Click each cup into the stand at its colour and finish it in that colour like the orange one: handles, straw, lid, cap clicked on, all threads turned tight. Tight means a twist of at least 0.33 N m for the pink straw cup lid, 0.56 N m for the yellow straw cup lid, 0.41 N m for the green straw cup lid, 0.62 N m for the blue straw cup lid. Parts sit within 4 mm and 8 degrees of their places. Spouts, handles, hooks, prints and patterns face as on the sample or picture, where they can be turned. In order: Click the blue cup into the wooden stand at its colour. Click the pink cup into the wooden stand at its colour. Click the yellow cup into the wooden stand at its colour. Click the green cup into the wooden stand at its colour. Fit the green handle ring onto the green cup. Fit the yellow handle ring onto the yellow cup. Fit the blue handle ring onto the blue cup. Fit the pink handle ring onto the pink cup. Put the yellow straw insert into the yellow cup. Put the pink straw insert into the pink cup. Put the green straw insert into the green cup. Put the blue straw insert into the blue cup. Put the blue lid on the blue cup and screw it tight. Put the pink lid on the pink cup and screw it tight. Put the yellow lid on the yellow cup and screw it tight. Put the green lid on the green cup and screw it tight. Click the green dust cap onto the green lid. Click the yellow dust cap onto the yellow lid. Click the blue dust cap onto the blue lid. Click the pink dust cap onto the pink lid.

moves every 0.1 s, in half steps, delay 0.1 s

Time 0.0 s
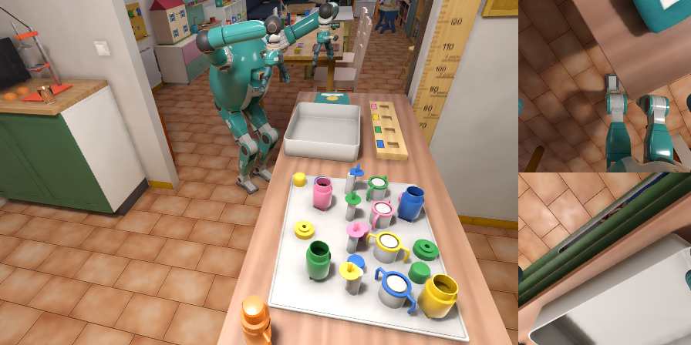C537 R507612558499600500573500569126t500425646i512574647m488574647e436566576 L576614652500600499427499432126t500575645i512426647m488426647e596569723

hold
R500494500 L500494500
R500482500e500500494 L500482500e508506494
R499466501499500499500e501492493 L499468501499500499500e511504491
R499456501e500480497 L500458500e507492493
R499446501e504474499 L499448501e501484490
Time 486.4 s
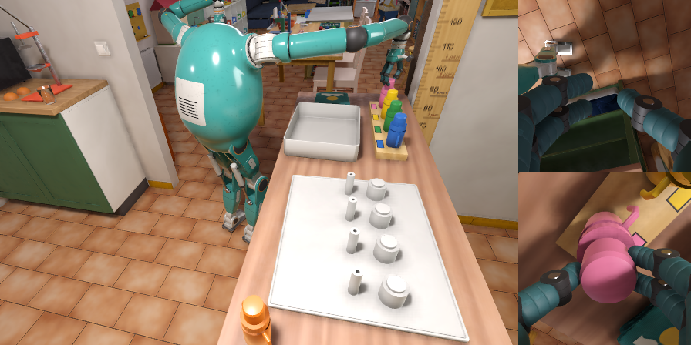C537 R641623574498600497414497450031t500477644i512525646m488525646e581564533 L438591690500600500556500583019t500519645i512483647m488483647e367555685

R500512500
R500510500
R500508500
hold
hold
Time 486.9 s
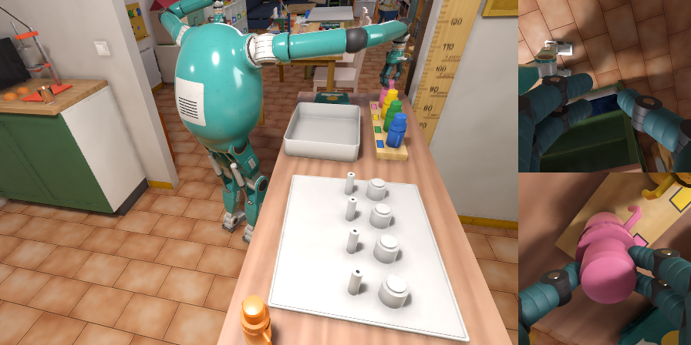C537 R641624574498600497414497450031t500477644i512525646m488525646e581565533 L438592690500600500556500583019t500519645i512483647m488483647e367555685

R500514500
R500520500
R500526500
R500532500
R502532501t500535482i500471489m500471489
R502534501
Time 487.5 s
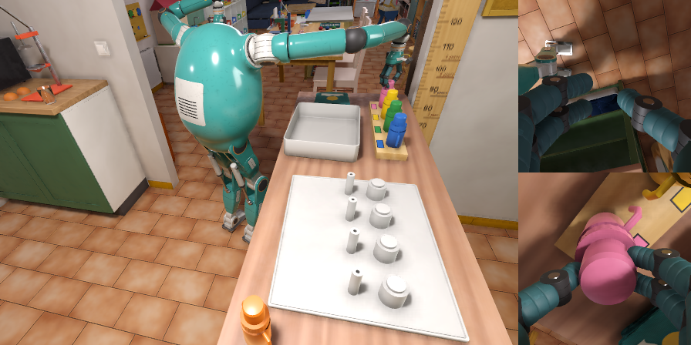C537 R641625574499600498413498450031t500477644i512525645m488525645e581565533 L437592690500600500556500583019t500519645i512483647m488483647e367555685

hold
hold
R500524500
R500512500
R500504500
R500498500
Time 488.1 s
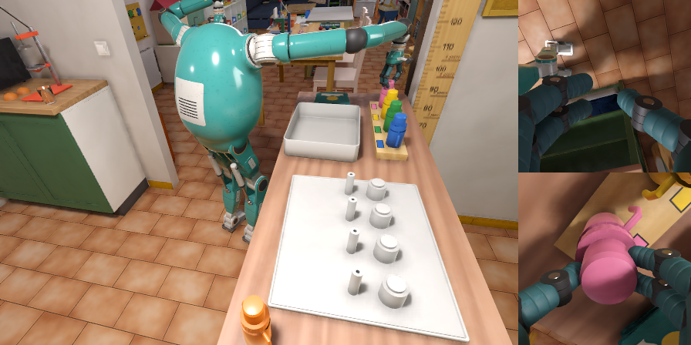C537 R641625574498600497414497450031t500477644i512525646m488525646e581565533 L438592690500600499556501583019t500519645i512483647m488483647e367555685

R500498500
hold
hold
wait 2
R500500500t500518493i500484495m500484495
R500502500t500499500i500499500m500499500
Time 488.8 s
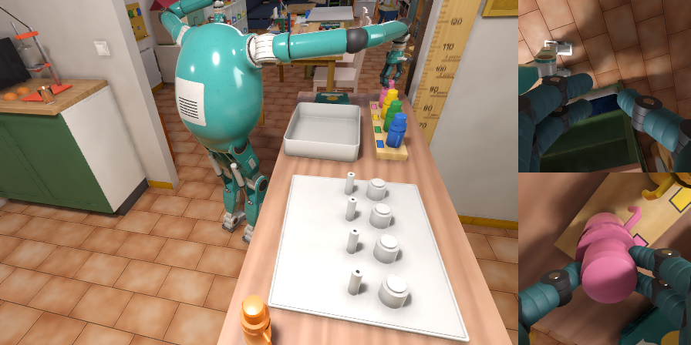C537 R641624574498600497414497450035t500475644i512527646m488527646e581565533 L438591690500600500556500583019t500519645i512483647m488483647e366555685

Rt500499500i500501500m500501500
Rt500498500i500503500m500503500
Rt500498500i500503500m500503500
Rt500493500i500507500m500507500
Rt500491501i500507500m500507500
Ri500504500m500504500
hold
R498504499
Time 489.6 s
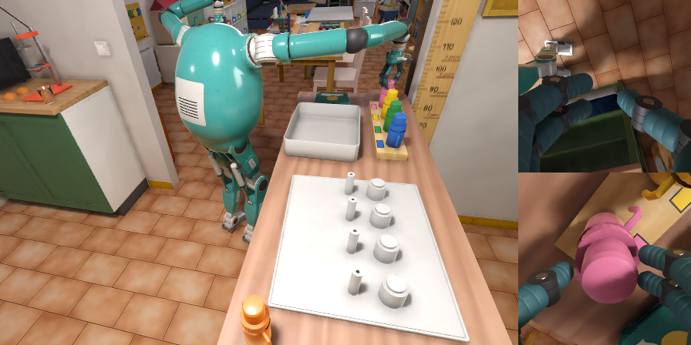C537 R641624574498600497414497450051t500466645i512534646m488534646e581565533 L438591690500600500556500583019t500519645i512483647m488483647e367555685

hold
hold
hold
R501484498t500491500i500509500m500509500
R500466500
R493438502t500492500
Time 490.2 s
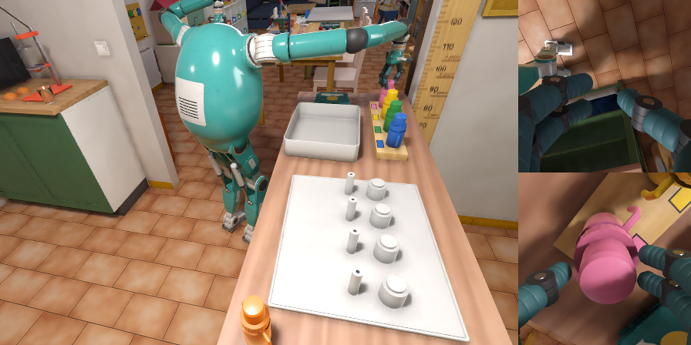C537 R641622574498600497414497450059t500462645i512537646m488537646e581563533 L438591690500600500556500583019t500519645i512483647m488483647e367555685

R484418504m500504500
R467414507
R450428512
R450446512
R457460512
